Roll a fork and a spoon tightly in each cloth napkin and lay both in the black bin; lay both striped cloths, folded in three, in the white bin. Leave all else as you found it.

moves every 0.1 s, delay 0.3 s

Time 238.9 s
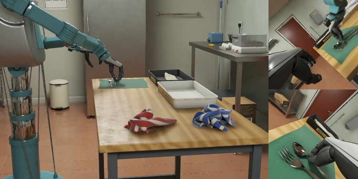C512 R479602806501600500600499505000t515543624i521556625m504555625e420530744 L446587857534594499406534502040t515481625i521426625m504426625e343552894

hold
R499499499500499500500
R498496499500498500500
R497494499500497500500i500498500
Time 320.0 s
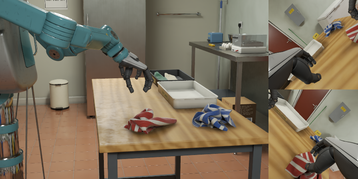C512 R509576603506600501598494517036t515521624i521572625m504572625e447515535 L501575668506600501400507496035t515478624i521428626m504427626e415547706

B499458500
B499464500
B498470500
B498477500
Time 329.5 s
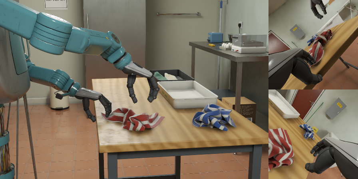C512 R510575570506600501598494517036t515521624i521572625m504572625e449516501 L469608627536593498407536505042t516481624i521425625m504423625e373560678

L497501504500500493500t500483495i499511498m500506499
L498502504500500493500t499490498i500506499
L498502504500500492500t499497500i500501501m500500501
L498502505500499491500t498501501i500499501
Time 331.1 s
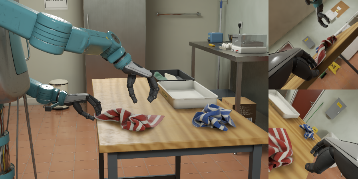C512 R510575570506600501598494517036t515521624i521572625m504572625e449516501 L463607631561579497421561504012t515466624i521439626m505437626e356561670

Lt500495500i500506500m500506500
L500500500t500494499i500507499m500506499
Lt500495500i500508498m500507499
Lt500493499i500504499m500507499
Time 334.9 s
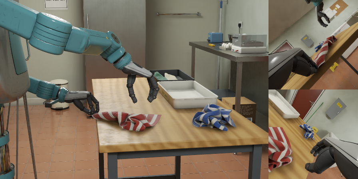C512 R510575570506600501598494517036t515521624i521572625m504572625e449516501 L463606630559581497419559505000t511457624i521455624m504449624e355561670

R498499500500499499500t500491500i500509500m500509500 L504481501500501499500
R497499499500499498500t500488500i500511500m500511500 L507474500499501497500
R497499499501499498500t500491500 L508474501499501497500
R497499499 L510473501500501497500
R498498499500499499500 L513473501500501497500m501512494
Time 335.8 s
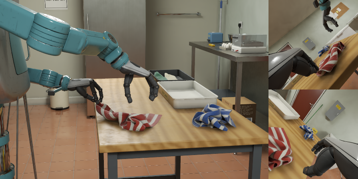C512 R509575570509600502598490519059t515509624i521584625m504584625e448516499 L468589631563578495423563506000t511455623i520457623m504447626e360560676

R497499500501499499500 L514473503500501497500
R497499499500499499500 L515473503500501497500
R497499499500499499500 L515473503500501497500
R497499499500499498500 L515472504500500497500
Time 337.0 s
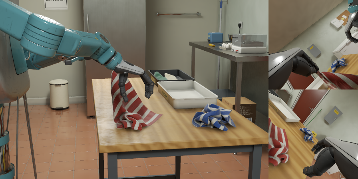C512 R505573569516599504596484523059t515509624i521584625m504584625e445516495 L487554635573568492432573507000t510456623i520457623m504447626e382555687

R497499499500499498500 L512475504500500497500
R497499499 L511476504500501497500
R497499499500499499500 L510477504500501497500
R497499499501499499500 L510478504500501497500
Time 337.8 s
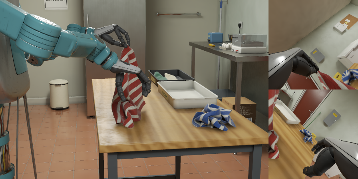C512 R503572568520598506595480525059t515509624i521584625m504584625e442517492 L497534638578562490439579508000t510456623i520457623m504447626e396549693

R497499499500499498500 L507484503500501498500
R497499499 L506485503500501498500
R497499499501499499500 L506486503
R497499499501499499500 L505487502500500499500
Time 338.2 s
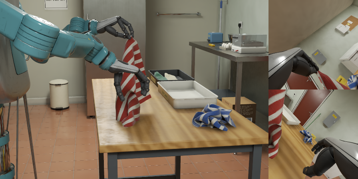C512 R502571568522597506594478526059t515509624i521584625m504584625e442517491 L500526640579560489441580508000t510456623i520457623m504447626e400546694

R497499499501499498500 L504489502500500499500
R497499500 L503491502500500498500e505494504
R498499500 L502495501e503495504
Le501498501
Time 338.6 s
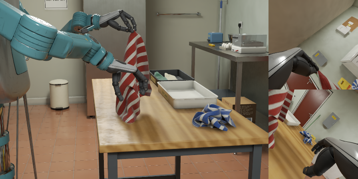C512 R501571568524597507593475527059t515509624i521584625m504584625e440517489 L503520641581558489442581508000t510456623i520457623m504447626e403544695

hold
hold
hold
hold
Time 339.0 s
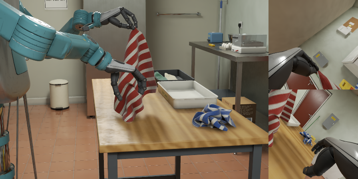C512 R500570568525597508593474527059t515509624i521584625m504584625e440517489 L504518641581557489444582508000t510456623i520457623m504447626e404542696

hold
hold
hold
hold
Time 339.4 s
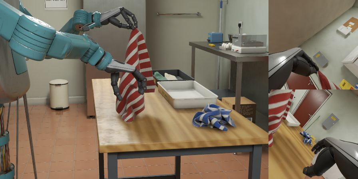C512 R500570568525597508593474527059t515509624i521584625m504584625e440517489 L504518641581557489444582508000t510456623i520457623m504447626e404542696

hold
hold
hold
hold
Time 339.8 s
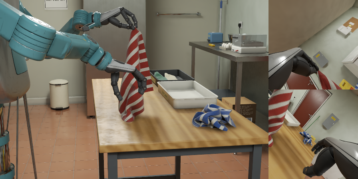C512 R500570568525597508593474527059t515509624i521584625m504584625e440517489 L504518641581557489444582508000t510456623i520457623m504447626e404542696

hold
hold
hold
hold
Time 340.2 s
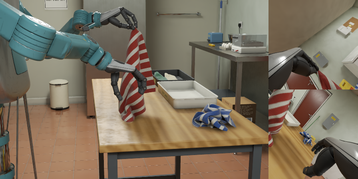C512 R500570568525597508593474527059t515509624i521584625m504584625e440517489 L504518641581557489444582508000t510456623i520457623m504447626e404542696

hold
hold
hold
hold
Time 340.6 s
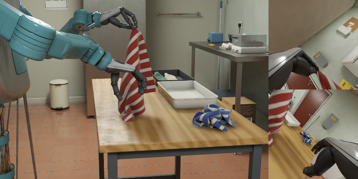C512 R500570568525597508593474527059t515509624i521584625m504584625e440517489 L504518641581557489444582508000t510456623i520457623m504447626e404542696

hold
hold
hold
hold
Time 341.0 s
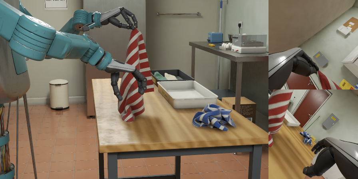C512 R500570568525597508593474527059t515509624i521584625m504584625e440517489 L504518641581557489444582508000t510456623i520457623m504447626e404542696

hold
hold
hold
hold
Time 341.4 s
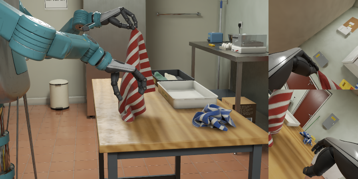C512 R500570568525597508593474527059t515509624i521584625m504584625e440517489 L504518641581557489444582508000t510456623i520457623m504447626e404542696

hold
hold
hold
hold
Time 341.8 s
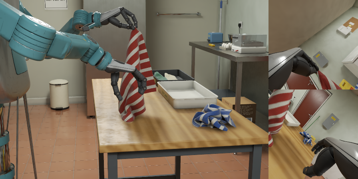C512 R500570568525597508593474527059t515509624i521584625m504584625e440517489 L504518641581557489444582508000t510456623i520457623m504447626e404542696

hold
hold
hold
hold
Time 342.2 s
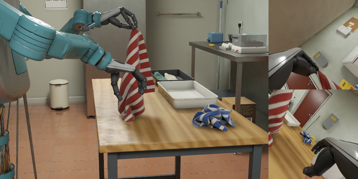C512 R500570568525597508593474527059t515509624i521584625m504584625e440517489 L504518641581557489444582508000t510456623i520457623m504447626e404542696

hold
hold
hold
hold
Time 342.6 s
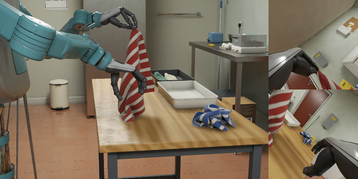C512 R500570568525597508593474527059t515509624i521584625m504584625e440517489 L504518641581557489444582508000t510456623i520457623m504447626e404542696

hold
hold
hold
hold
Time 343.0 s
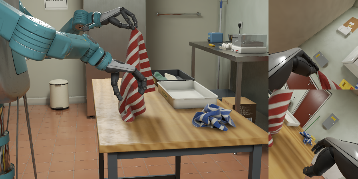C512 R500570568525597508593474527059t515509624i521584625m504584625e440517489 L504518641581557489444582508000t510456623i520457623m504447626e404542696

hold
hold
hold
hold
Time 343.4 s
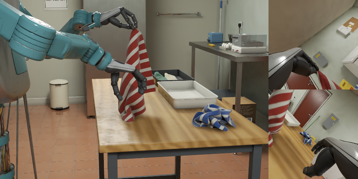C512 R500570568525597508593474527059t515509624i521584625m504584625e440517489 L504518641581557489444582508000t510456623i520457623m504447626e404542696

hold
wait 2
L500493502499500499500
L499485504499499498500
L499481505500498497500
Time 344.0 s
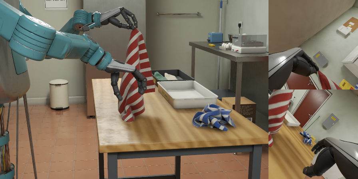C512 R500570568525597508593474527059t515509624i521584625m504584625e440517489 L504518641581557489444582508000t510456623i520457623m504447626e404542696

L499480505500497496500
L499480505500497496500
L499480504500497496500
L499481504499497497500
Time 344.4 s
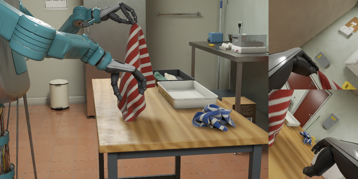C512 R500570568525597508593474527059t515509624i521584625m504584625e440517489 L503511643584554490447584506000t510455623i520457623m504447626e406541696

L499482504499498497500
L499484504500498497500
L499487503500498497500
L500491502
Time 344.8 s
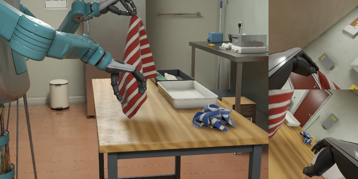C512 R500570568525597508593474527059t515509624i521584625m504584625e440517489 L503503645587549493451587503000t510455623i520457623m504447626e408540695

L500494501500499499500
hold
hold
L500500500
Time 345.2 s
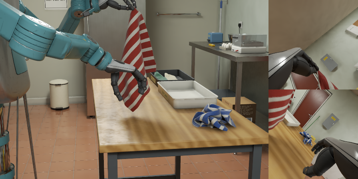C512 R500570568525597508593474527059t515509624i521584625m504584625e440517489 L503499646588547495453588503000t510455623i520457623m504447626e410539695

hold
hold
hold
hold
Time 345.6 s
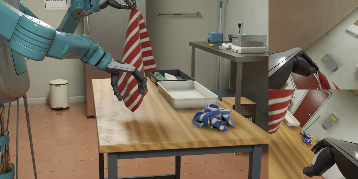C512 R500570568525597508593474527059t515509624i521584625m504584625e440517489 L503498646588547495453588503000t510455623i520457623m504447626e410539695

hold
hold
hold
hold
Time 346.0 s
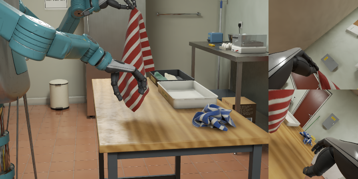C512 R500570568525597508593474527059t515509624i521584625m504584625e440517489 L503498646588547495453588503000t510455623i520457623m504447626e410539695

hold
hold
hold
hold
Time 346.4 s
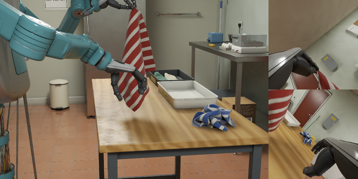C512 R500570568525597508593474527059t515509624i521584625m504584625e440517489 L503498646588547495453588503000t510455623i520457623m504447626e410539695

hold
hold
hold
hold
